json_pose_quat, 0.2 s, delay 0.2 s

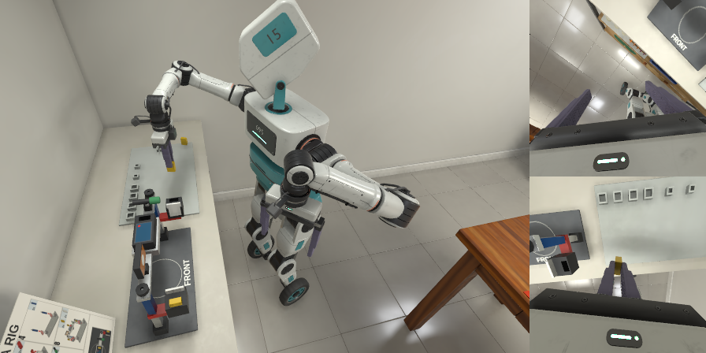R 459 -178 258, 0 -1 -100, -53 -85 1, 15. L 315 416 348, 0 0 -100, 48 -88 0, 128. Base. Camera 636 752 989, -42 -61 -67, -84 54 4
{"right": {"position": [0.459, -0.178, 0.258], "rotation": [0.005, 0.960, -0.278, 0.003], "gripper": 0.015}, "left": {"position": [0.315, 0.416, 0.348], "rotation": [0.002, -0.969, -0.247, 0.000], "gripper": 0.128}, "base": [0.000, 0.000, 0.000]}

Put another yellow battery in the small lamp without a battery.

{"right": {"position": [0.492, -0.069, 0.278], "rotation": [0.002, 0.982, -0.190, 0.008], "gripper": 0.000}, "left": {"rotation": [0.001, -0.969, -0.247, 0.000]}}
